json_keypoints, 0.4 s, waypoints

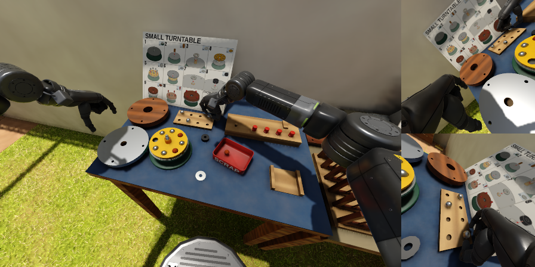R 637 24 21, 2 2 -100, 67 74 3, 17, tips 17 24 107, 17 69 107, 6 43 74, -9 40 66, -21 39 60. L 502 397 103, 0 0 -100, -95 30 0, 56, tips 15 2 125, 15 -95 125, 7 -43 75, -10 -41 66, -21 -39 60. Base. Head 6 40. Camera 157 11 464, 65 7 -76, 10 -100 -1
{"right": {"points": [634.9, 21.1, 140.8, 624.8, 9.8, 20.4, 649.8, 37.5, 21.4], "thumb": [16.6, 23.9, 106.6], "index": [17.0, 69.1, 107.5], "middle": [6.3, 43.2, 74.1], "ring": [-9.5, 40.2, 66.1], "little": [-21.0, 38.9, 59.6]}, "left": {"points": [502.9, 397.1, 222.7, 466.1, 408.1, 102.8, 538.7, 385.4, 102.6], "thumb": [15.3, 1.7, 124.7], "index": [15.0, -95.3, 125.1], "middle": [6.6, -43.3, 74.6], "ring": [-10.0, -40.5, 66.0], "little": [-21.4, -39.1, 59.6]}, "base": [0.0, 0.0, 0.000], "head": [0.099, 0.702]}

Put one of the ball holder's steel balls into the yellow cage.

{"right": {"points": [635.2, 21.4, 133.5, 625.1, 10.0, 13.1, 650.2, 37.7, 14.1], "thumb": [16.5, 23.9, 106.6], "index": [16.9, 69.0, 107.5], "middle": [6.3, 43.2, 74.2], "little": [-21.3, 39.3, 59.3]}, "left": {"points": [502.9, 397.2, 222.6, 466.0, 408.2, 102.7, 538.8, 385.5, 102.5], "thumb": [15.3, 2.0, 124.6], "index": [14.8, -95.6, 125.9], "middle": [6.6, -43.3, 74.7], "ring": [-10.1, -40.6, 66.0], "little": [-21.4, -39.2, 59.9]}, "base": [0.0, 0.1, 0.000]}
